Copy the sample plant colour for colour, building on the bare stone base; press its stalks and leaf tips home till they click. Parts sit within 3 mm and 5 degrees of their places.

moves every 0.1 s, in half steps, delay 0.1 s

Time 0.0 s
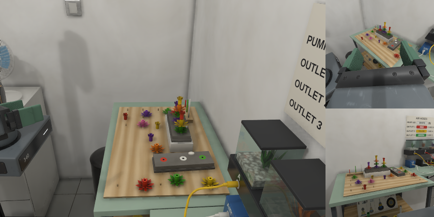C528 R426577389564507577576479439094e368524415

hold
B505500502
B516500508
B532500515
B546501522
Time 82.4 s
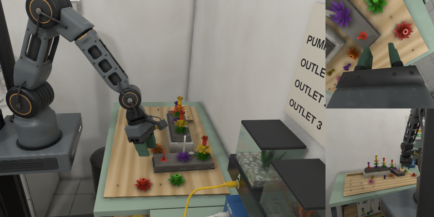C528 R496635424529595485454500411042e425525442

R491528426499520503500
R490526448499514503500
R494516471500508500500
hold
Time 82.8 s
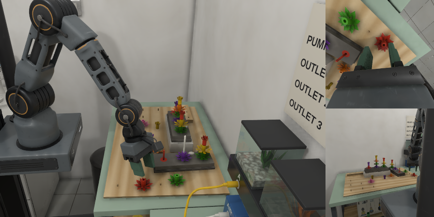C528 R494641409524595483442500419042e430528435

hold
hold
hold
R508516493500500500480
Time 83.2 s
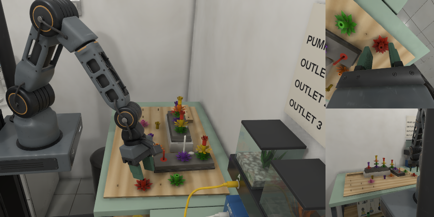C528 R494642407524595482441500419042e430528434

R512530486
R511536487
R504528495
R500516500
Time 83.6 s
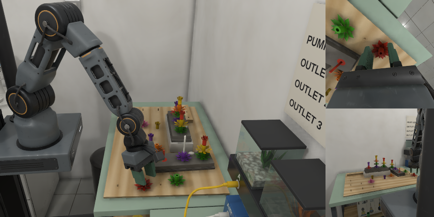C528 R496647405524595483441500419034e435531432

hold
hold
R500500500500500500478
hold
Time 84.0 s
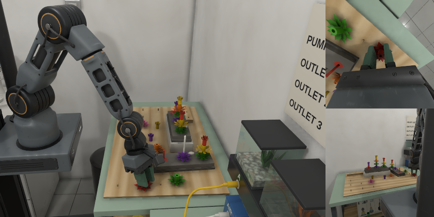C528 R496649405524595482441500419022e436532432

hold
hold
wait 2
R500482500
R502464503
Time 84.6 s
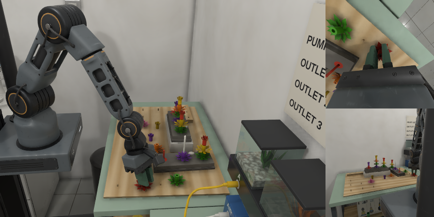C528 R496649405524595482441500419014e436532432

R510440524499494498500
R517430548498486501500
R521438571500482500500
R526444582500480500500
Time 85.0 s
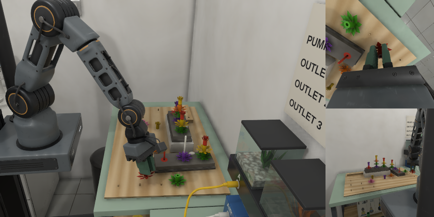C528 R497639410525595483445500417014e430528436

R525454590501478502500
R525466590501476502500
R522486573502480499500
R516502551502486499500
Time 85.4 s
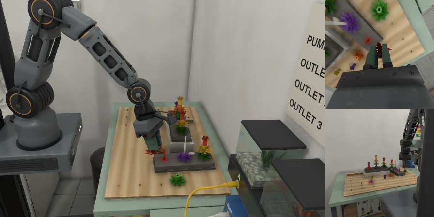C528 R502629428527595487458499409014e425525443

R510508529
R504506514
R501502506500498500500
hold
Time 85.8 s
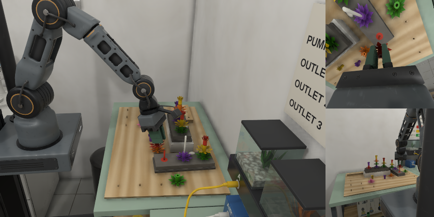C528 R505629436528595489464500407014e427525445

R500500500500500500500
R499500498
hold
hold
